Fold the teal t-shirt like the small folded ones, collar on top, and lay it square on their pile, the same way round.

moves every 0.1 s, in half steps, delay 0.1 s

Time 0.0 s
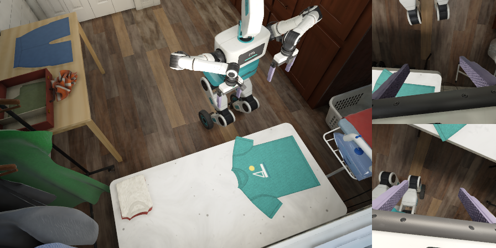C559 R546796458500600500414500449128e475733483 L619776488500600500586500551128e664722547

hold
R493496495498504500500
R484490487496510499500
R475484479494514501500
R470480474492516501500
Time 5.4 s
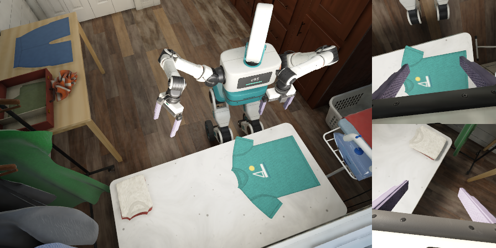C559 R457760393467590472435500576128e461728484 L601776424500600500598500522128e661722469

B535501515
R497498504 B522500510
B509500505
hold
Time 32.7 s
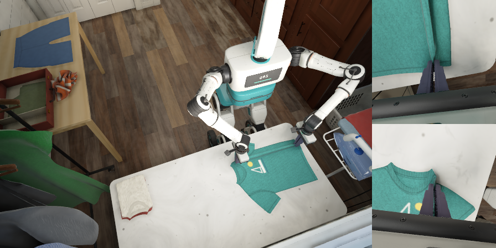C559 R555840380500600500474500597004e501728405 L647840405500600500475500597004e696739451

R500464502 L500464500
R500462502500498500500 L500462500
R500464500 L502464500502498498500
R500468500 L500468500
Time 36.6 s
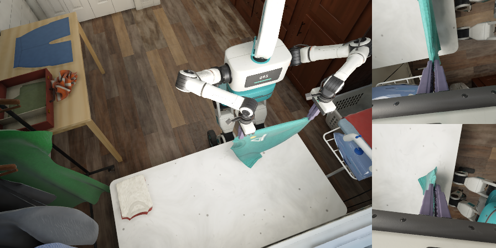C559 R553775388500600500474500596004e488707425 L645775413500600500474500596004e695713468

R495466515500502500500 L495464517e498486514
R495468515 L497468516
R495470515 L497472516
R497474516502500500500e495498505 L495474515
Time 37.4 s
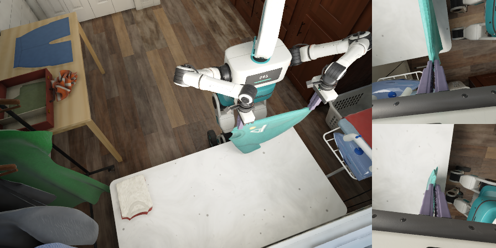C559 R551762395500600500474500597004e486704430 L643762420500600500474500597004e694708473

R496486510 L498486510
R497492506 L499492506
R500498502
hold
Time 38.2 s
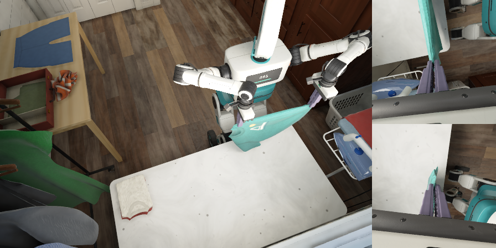C559 R550760397500600500474499597004e485704432 L643760421500600500475500597004e694707474

hold
hold
hold
hold
hold
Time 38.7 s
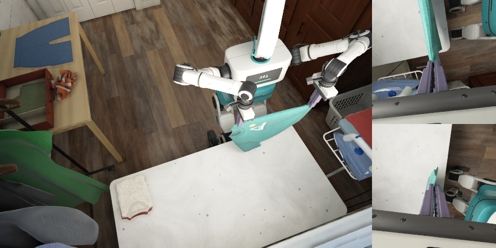C559 R550760397500600500474499597004e485704432 L643760421500600500475500597004e694707474

hold
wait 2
R501502496498500500500 L501502496498498500500
R502504490 L501504492
R502506488498500500500 L504506489
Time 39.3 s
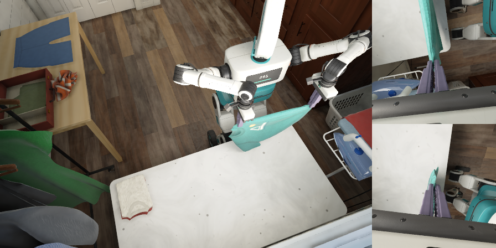C559 R550760396500600500474500597004e485704432 L643760421500600500474501597004e694707474

R504508487 L505508485498500500500
R505508485498500500500 L503510484
R505510483496500499500 L503510482498500500500
R505512481 L503510480496500499500
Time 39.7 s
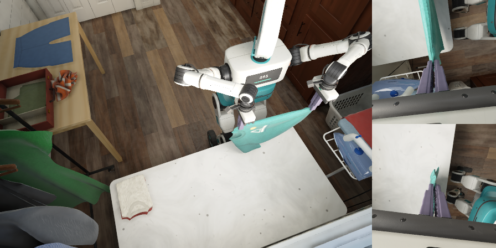C559 R551762393500600498474502597004e486704431 L644762418500600499474501596004e694708472

R506512479498500498500 L505512481496500499500
R506512479496500497500 L506514479496500499500
R506514477 L506516477496500499500
R504518476496500499500 L506518477496500499500
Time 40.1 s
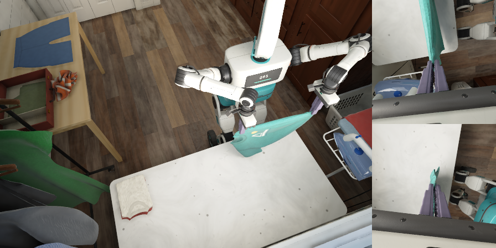C559 R553765388501600496474504597004e487704429 L645765413501600496474504596004e694709471

R506520475494500499500 L506520475496500499500e497502495
R506520475494500499500 L506520475494500499500
R506522475494500499500 L506520475494500499500
R506524475494500499500 L507524473494500499500
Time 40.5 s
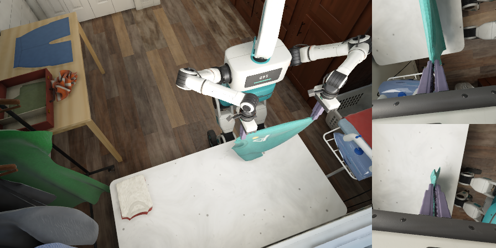C559 R554769383502600492474508596004e489706427 L646769407502600492474508596004e694710469

R507526473494500499500 L507526473494500497500
R507526473494500497500 L507528473494500497500
R507528471492500497500 L507528471492500499500
R509528471492500497500e501514484 L509528471492500499500
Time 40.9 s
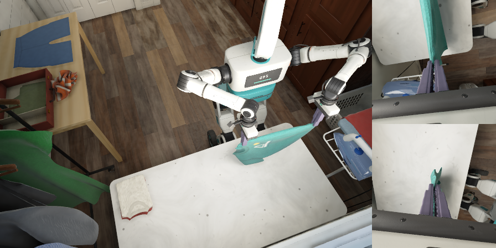C559 R556775376503599488475512596004e490707424 L648775401503599488474512596004e694713467

R509530473494500499500 L509530473494500499500
R507530471494500499500 L507530473494500499500
R507530471492500499500 L507530471492500499500
R507530471492500497500 L507530471492500499500
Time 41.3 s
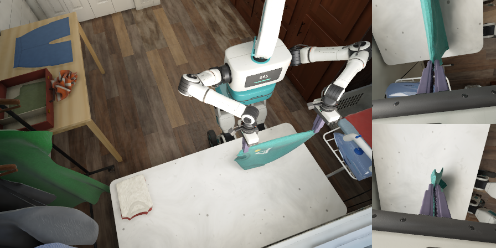C559 R558782370504599484475517595004e491710421 L650782395504599484474517595004e695715464

R507530471492500497500 L507530471494500499500
R507528471494500499500 L507528471494500497500
R507528471494500499500 L507528471494500497500
R507528473494500499500 L509528473494500499500
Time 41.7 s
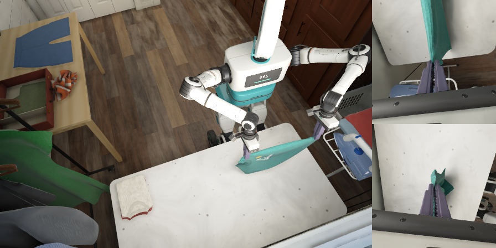C559 R559789364506598479475522594004e493712418 L651789388506598479475522594004e694718461

R507528473494500499500 L509528473494500499500
R509526473494500497500 L509528473494500499500
R507526473494500497500 L507526473494500499500e495506491
R506526475494500499500 L506526475494500499500
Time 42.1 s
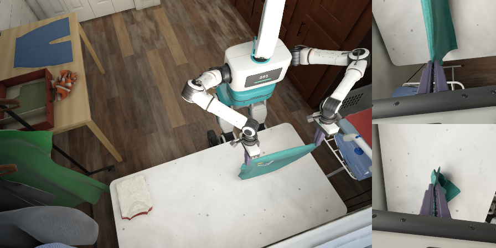C559 R561795358507597475475526593004e495714415 L653795382506597475475525593004e694721459

R506526475494500499500 L506524475494500499500
R506524477494500499500 L506524477494500499500
R506522479496500499500 L504522478
R506520479496500497500 L506522479496500499500
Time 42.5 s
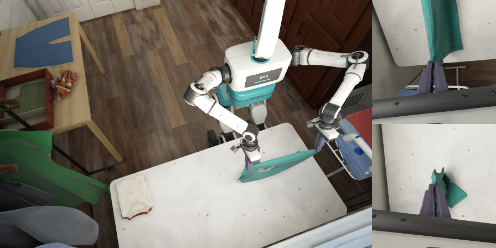C559 R562801352507596472475529592004e497716413 L654800377507596472475529592004e693723456

R506520479496500499500 L506522479496500499500
R505518481496500499500e506514489 L505520483496500499500
R505518483496500499500 L505516483496500499500
R503516484496500499500 L503516484
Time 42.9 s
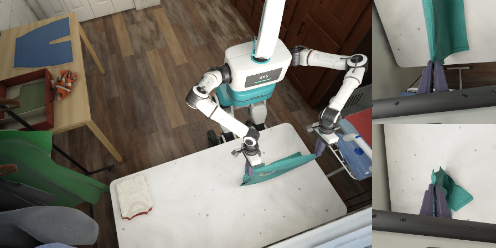C559 R564805348508595470476531592004e499719410 L656805373508595469475532591004e693726454

R502514486496500499500 L502516486498500498500
R502514488 L504512487496500497500
R504512489498500498500 L504510489
R504508490 L503510492
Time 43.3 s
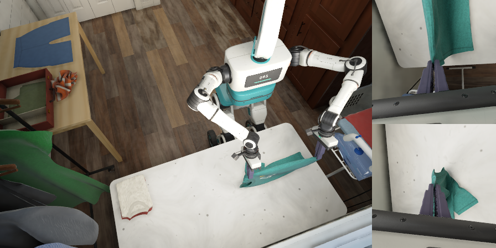C559 R564808345509594468476533591004e501720409 L656808369509594468475534591004e692728452

R501508492498500500500 L501508492498500500500
L501504494
hold
hold
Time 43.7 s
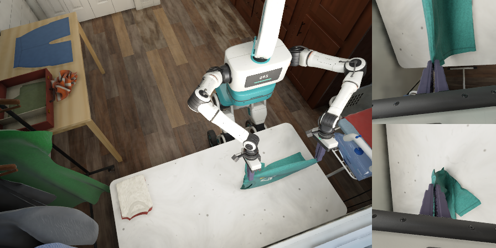C559 R565810343509594467476534591004e501721408 L657810368509594467475534591004e691729451

hold
hold
hold
hold
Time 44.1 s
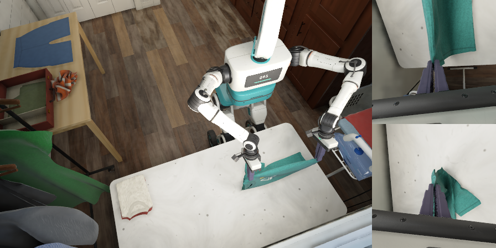C559 R565810343509594467476534591004e501721408 L657810368509594467475534591004e691729451

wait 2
R501498494498500500500 L501500496
R502498488 L501498492498500500500
R505498485496500499500 L502498488
R505496481e503508494 L505496485496500499500
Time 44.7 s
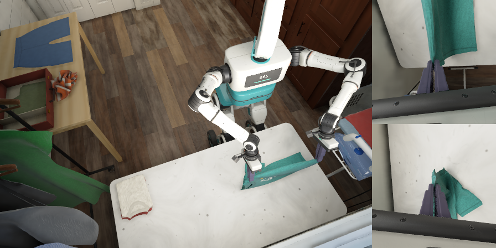C559 R565809342509594466476535590004e502721408 L657809367509594466475535590004e691729451

R504494478494500499500e501514492 L505496483494500499500
R504496476494500499500e501514494 L505496481
R504494476494500499500e503510494 L505498481496500499500
R506494479494500499500e503510494 L505496483494500499500
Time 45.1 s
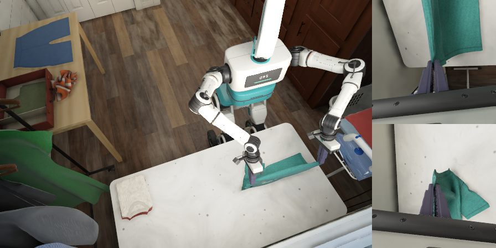C559 R566808337510592463476539589004e503724406 L658808363510593463476538589004e690730450

R505496485e501510494 L504496487
R504498489e501508496 L502498490
R501498492498500500500 L501500494498500500500
R500500498
